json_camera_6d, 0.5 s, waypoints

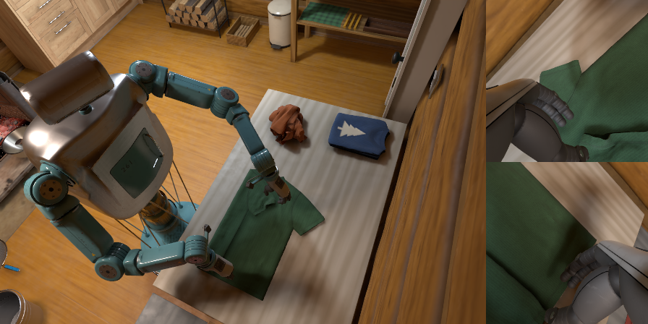R -87 379 1151, -23 39 89, 88 48 1, 42, tips 15 18 124, 21 75 126, 4 75 125. L 121 138 1269, -17 42 89, -89 -46 5, 42, tips 15 -18 124, 21 -75 125, 4 -75 125. Base. Camera 1223, -11 -55 -83
{"right": {"position": [-0.087, 0.379, 1.151], "rotation": [0.428, -0.783, 0.451, 0.875, 0.484, 0.009], "gripper": 0.042, "thumb": [0.015, 0.018, 0.124], "index": [0.021, 0.075, 0.126], "middle": [0.004, 0.075, 0.125]}, "left": {"position": [0.121, 0.138, 1.269], "rotation": [-0.430, 0.781, -0.453, -0.887, -0.460, 0.048], "gripper": 0.042, "thumb": [0.015, -0.018, 0.124], "index": [0.021, -0.075, 0.125], "middle": [0.004, -0.075, 0.125]}, "base": [0.000, 0.000, 0.000]}

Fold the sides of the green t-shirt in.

{"right": {"position": [-0.006, 0.404, 1.108], "rotation": [0.427, -0.784, 0.451, 0.897, 0.303, -0.322], "gripper": 0.042, "thumb": [0.015, 0.018, 0.124], "index": [0.021, 0.076, 0.126], "middle": [0.005, 0.076, 0.126]}, "left": {"position": [0.184, 0.156, 1.232], "rotation": [-0.434, 0.775, -0.459, -0.895, -0.309, 0.323], "gripper": 0.042, "thumb": [0.015, -0.019, 0.124], "index": [0.022, -0.076, 0.125], "middle": [0.004, -0.076, 0.125]}, "base": [0.000, 0.000, 0.000]}
